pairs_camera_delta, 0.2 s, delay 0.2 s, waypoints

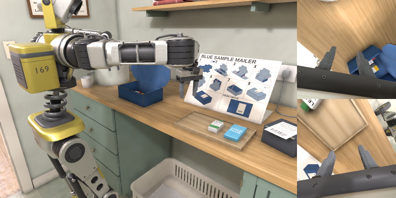R 184 -20 916, 2 93 36, -94 14 -31, 56. L -231 -202 1315, 15 87 46, 98 -8 -16, 50. Base. Camera 1304, -2 -93 -36

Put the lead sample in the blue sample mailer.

R: position x=+78 y=+41 z=-74 rotation rx=+0.9 ry=+41.5 rz=+16.0 | L: position x=+0 y=+0 z=+1 rotation rx=+0.1 ry=+0.1 rz=+0.0 | base forward=+0 left=+0 turn_left=+0.0
